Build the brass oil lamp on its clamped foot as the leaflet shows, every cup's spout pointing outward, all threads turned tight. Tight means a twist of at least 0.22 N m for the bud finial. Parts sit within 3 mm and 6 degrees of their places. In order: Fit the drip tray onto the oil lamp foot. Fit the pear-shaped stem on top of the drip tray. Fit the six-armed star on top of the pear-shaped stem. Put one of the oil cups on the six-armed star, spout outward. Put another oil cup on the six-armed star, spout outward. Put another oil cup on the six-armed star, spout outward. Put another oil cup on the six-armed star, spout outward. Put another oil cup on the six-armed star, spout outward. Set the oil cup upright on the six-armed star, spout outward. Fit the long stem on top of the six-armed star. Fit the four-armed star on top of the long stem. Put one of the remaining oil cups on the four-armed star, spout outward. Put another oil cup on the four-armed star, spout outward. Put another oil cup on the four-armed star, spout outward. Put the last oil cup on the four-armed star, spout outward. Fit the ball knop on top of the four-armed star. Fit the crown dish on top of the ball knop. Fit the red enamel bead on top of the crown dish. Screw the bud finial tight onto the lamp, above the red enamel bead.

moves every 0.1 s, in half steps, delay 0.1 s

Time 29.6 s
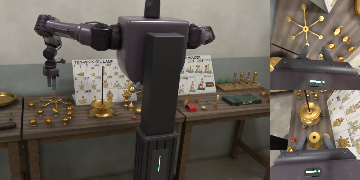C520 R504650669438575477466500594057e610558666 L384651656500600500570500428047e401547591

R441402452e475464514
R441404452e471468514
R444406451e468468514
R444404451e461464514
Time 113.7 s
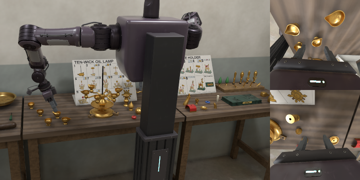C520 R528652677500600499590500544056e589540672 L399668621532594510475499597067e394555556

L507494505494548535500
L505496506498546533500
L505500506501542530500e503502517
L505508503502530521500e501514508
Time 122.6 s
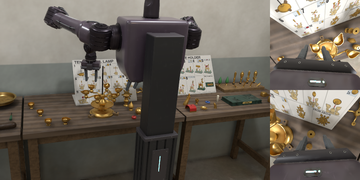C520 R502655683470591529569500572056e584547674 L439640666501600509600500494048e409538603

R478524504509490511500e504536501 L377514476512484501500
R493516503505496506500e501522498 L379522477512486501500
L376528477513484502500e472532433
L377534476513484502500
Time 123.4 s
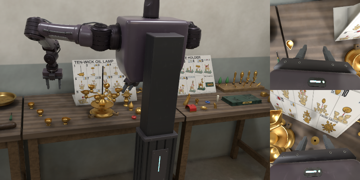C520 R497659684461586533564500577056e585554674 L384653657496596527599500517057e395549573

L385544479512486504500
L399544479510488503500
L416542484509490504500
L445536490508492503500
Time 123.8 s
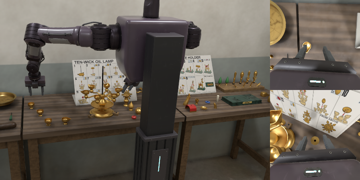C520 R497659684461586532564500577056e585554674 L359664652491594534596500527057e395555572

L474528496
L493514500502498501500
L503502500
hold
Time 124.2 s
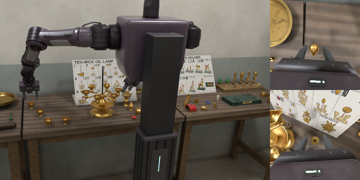C520 R497659684461586532564500577056e585554674 L353669651489593536596500530057e396560575

hold
hold
hold
L504498501
R500498500 L507496500
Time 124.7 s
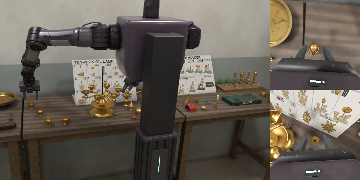C520 R497659684461586532564500577056e585554674 L353669651489593536595500530057e396560575

hold
hold
hold
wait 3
R504512498
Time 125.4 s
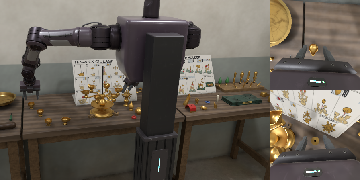C520 R496659684461586532564500577056e585554674 L353669651489593536595500530057e396560574

R503526495498500499500
R503542495
R501550496e495546497
R502548497e499548494
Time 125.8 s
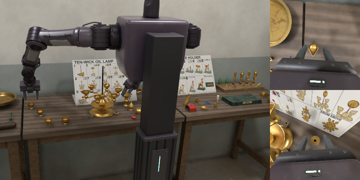C520 R496666683462587532564500577056e583557674 L353669651489593536596500530057e396560574

R504540498
R504528498
R501518498
hold
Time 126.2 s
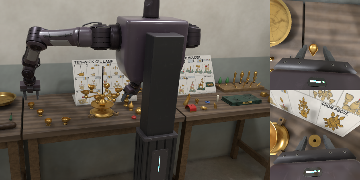C520 R497674683462587532564500577056e583565673 L353669651489593536596500530057e396560574

hold
R503498500500500500467
hold
hold
hold
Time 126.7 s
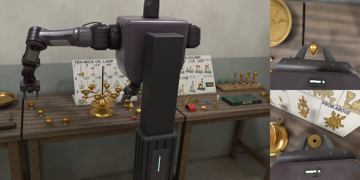C520 R496675683462587532564500577055e582566673 L353669651489593536595500530057e396560574

hold
hold
hold
hold
R502482497
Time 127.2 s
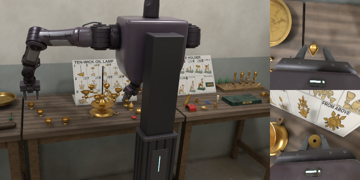C520 R496675683462587532564500577035e582566673 L353669651489593536596500530057e396560574

R501458496500498500500
R494424491502494501500
R491400481502492501500
R482384467500488500500e505438503
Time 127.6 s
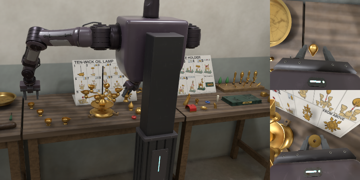C520 R495663682461587531562500579035e585561673 L353669652489593536596500530057e396560574

R471378457500486500500e492436504
R461378448500488500500e476438503
R457384440500488500500e464444502
R453386435500488500500e454442499
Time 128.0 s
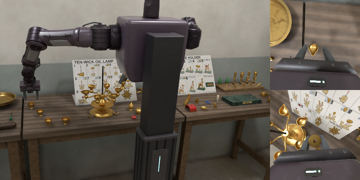C520 R488637672458587527554500584035e585548674 L353669651489593536596500530057e396560574

R451390431500490500500e446444496
R450390429500490500500e438440490
R451394428500490500500e436438483
R455400433500492500500e442442481
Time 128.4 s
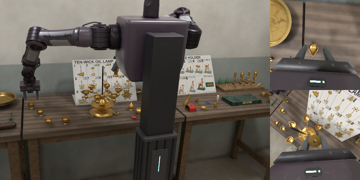C520 R477614657456587523547500588035e574535673 L353669651489593536596500530057e396559574

R462412440500492500500e451454479
R471436457500494500500e466466483
R483458473499496502500e478478486
R493478485
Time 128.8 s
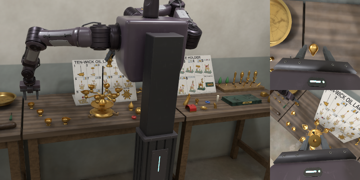C520 R469598646455587521542500591035e563524668 L353669651489593536596500530057e396560574

hold
hold
hold
hold
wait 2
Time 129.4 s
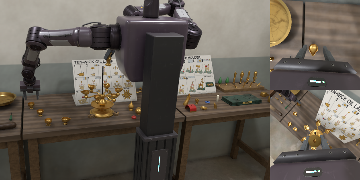C520 R468596645455587521542501591035e562522668 L353669651489593536596500530057e396559575

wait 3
R504496498
hold
hold
R495496504
R481498509502500501500
R472500512
R468502514
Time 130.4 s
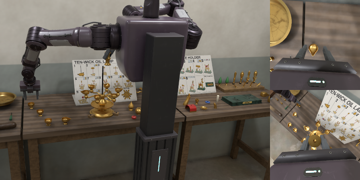C520 R466596646455587521542500591035e561522667 L353669651489593536596500530057e396559574

R477502511
R489504505
R500504500 L504496498
R504504498
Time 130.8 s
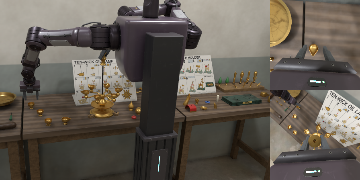C520 R460598649454587521542500591035e557524667 L353669651489593536596500530057e396559574

R505504496
R504506498
R502508497
R501508498
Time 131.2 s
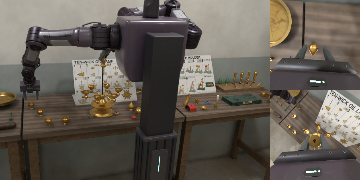C520 R460599649454586521542500591035e557525667 L353669651489593536596500530057e396559574

hold
R504498498
hold
hold
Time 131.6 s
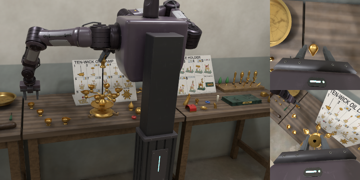C520 R460601649454586521542500591035e556525667 L353669651489593536596500530057e396560575

R504508498
R504520498
R504538498
R503550500
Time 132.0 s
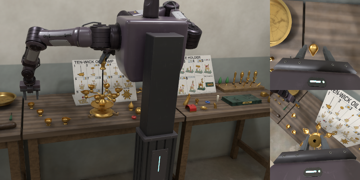C520 R460605649454586521542500591035e556527668 L353669651489593536596500530057e396559574

R503560500
R504564498
R504566498502500501500
R504566498e488534503
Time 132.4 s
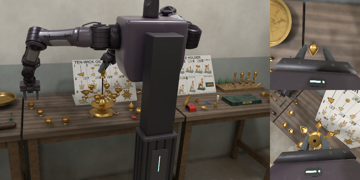C520 R460619649454586521542500591035e553534669 L353669651489593536596500530057e396560575

R504566498e484534501
R504566498e489538502
R504560498e487538501
R504552498e488530499
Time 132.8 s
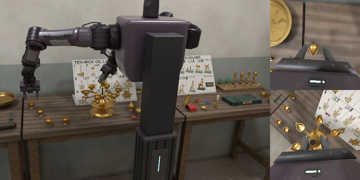C520 R460634649454586521542500591035e551542670 L353669651489593536596500530057e396559574

R504536498
R504522498
R504514498
R504508498
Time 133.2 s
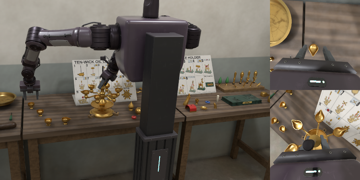C520 R460643649454586522542500591035e549547670 L353669651489593536596500530057e396560574

R503502500
hold
R504498498
hold
R504500498500500500510
hold
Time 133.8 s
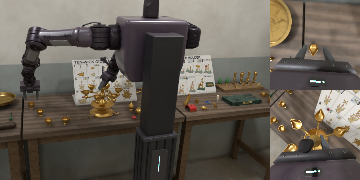C520 R460643649454586522542500591035e549548670 L353669651489593536596500530057e396560574

hold
hold
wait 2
R503496500
R508482496
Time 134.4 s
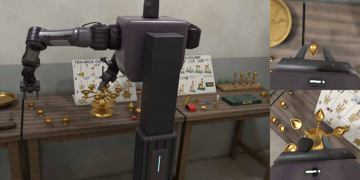C520 R460644649454586521542500591045e549548670 L353669651489593536596500530057e396560574

R519470491
R533470489500498500500
R544476490
R556492494500496500500
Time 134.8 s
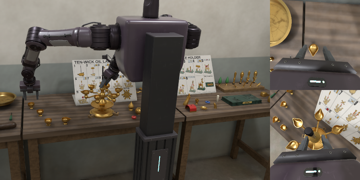C520 R464639648454586521541500591045e552545671 L353669651489593536596500530057e396560574

R569506503500496497500
R590510522
R607504543500498500500e619484509
R614500557
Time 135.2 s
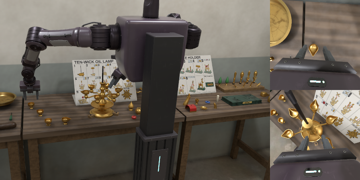C520 R479639649455587520540499592045e566544674 L353669651489593536596500530057e396560575

R613496566499500502500
R611496572499502502500
R605496573500504500500e647524450
R596498569e632540440
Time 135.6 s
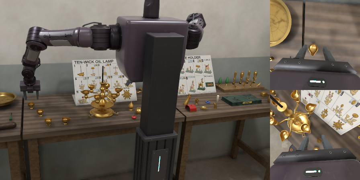C520 R504639664454587520539500592045e599541670 L354669651489593536596500530057e396560574

R586502562500502500500e603528439
R565500547502502501500e560508457
R541500529
R518498513
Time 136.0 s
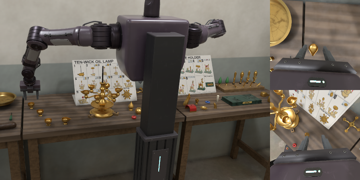C520 R522639677454586521541500591045e623547657 L354669651489593536596500530057e396560575

R507498505
hold
hold
hold
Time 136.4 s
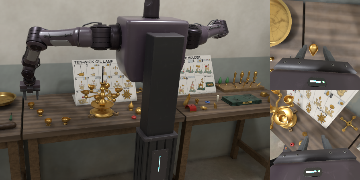C520 R524639679454586521541500591045e625547655 L353669651489593536596500530057e396560575

B498500500
B497500500
hold
hold
hold
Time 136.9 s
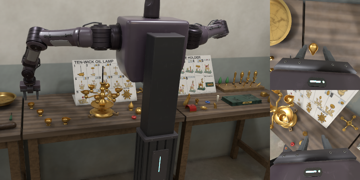C520 R524639678454586521541500591045e625547655 L354669650489593536596500530057e396560574

hold
hold
hold
hold
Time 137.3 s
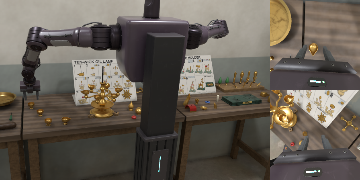C520 R524639678454586521541500591045e625547655 L354669651489593536596500530057e396560574

hold
L503498500 B501498500
B502497501
hold
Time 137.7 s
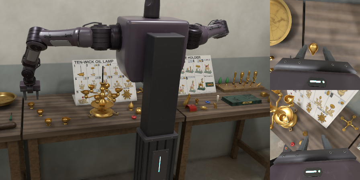C520 R524639678454586521541500591045e625547655 L354669651489593536596500530057e397560574

hold
hold
hold
hold
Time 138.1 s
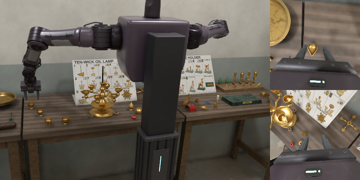C520 R525639679454586521541500591045e625547656 L354669651489593536595500530057e397560575

hold
hold
R504506515
R504514535502498504500e496514505
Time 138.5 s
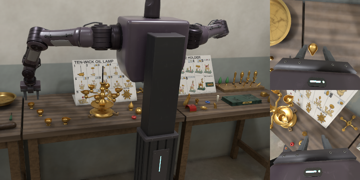C520 R525639679454586521541500591045e625547656 L354669651489593536595500530057e397560575

R504526562503498507500e495524506
R507536589503498507500
R508544609504498508500
R508548619505496511507
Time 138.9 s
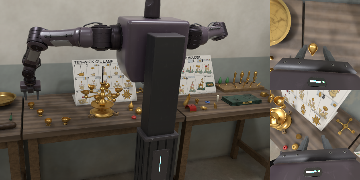C520 R525644692451584521540500592045e624551657 L354669651489593536595500530057e397560574

R507550621505496511500
R508548622505498511500
R508550622505498511500
R508550619505496511500
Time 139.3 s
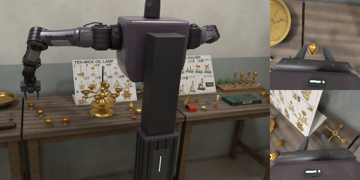C520 R526656720444580522538500593045e614557664 L354669651489593536595500530057e397560574

R506548608504498508500
R505546592504500508500
R504540560
R503534530503500502500
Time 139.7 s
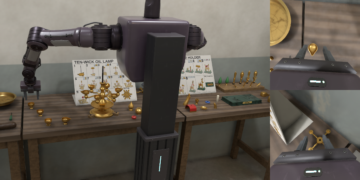C520 R527667744438575523535501594052e597569669 L354669651489593536595500530057e397560574

R502518511
hold
R503498500
hold
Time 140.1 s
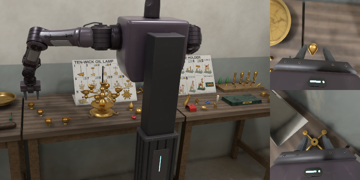C520 R527672748437574524535500594052e591575669 L354669651489593536595500530057e397560574

hold
hold
hold
R501496496
R501496496
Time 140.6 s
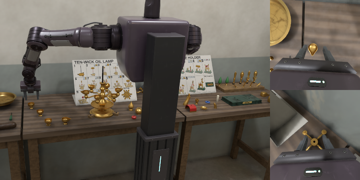C520 R527672748437574524535500594052e591575669 L354669651489593536595500530057e397560574

hold
hold
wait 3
R502510494499504502500
R503524492499510502500
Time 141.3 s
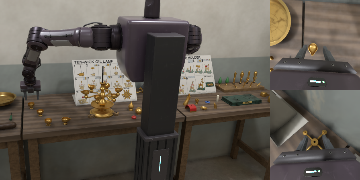C520 R527672748437574524536500593052e591575669 L354669651489593536595500530057e397560574

R503534492
R502534494500504500500
R502528494
R502518497
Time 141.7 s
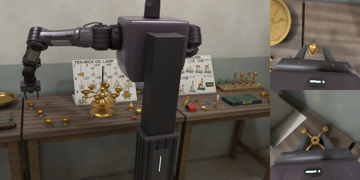C520 R527680747438574526540501592052e589580668 L354669651489593536595500530057e397560574

R504508498
R502502497
hold
R502496497500500500469
hold
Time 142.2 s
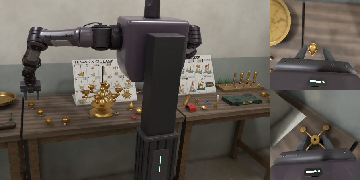C520 R527682747438574526540501592052e586582667 L354669651489593536595500530057e397560574

R501498498
hold
R502498497
hold
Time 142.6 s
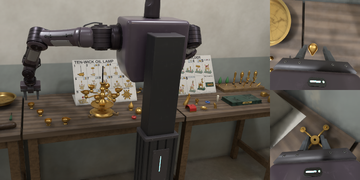C520 R527682747438574526540501592034e586582667 L354669651489593536595500530057e397560574

hold
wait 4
R505496496
hold
hold
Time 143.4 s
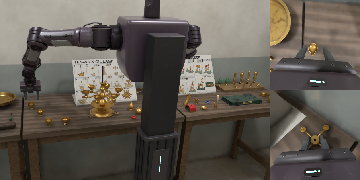C520 R528682747439574526540501592034e586582667 L354669651489593536595500530057e397560574

hold
R504480495
R505460489
R511436474
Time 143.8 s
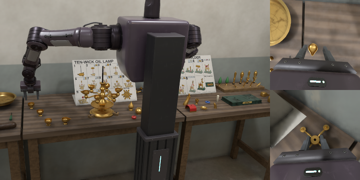C520 R528679747439574527540501591034e588581668 L354669651489593536595500530057e397560574

R518422451
R525420432e584428489
R526426420 L502496497
R522434415
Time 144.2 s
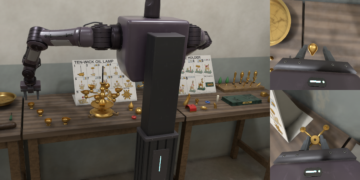C520 R532664735439574527541500591034e606566667 L354669651489593536595500530057e397560574

R520440411
R513438406500496500500
R501436402500494500500
R484436400499494502500
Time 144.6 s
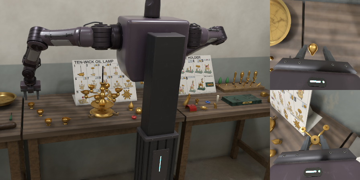C520 R535650716439575526539500592034e624556657 L354669651489593536595500530057e397560574

R468440401499492502500
R454442403500490500500
R446446407498490499500
R439450410498490499500
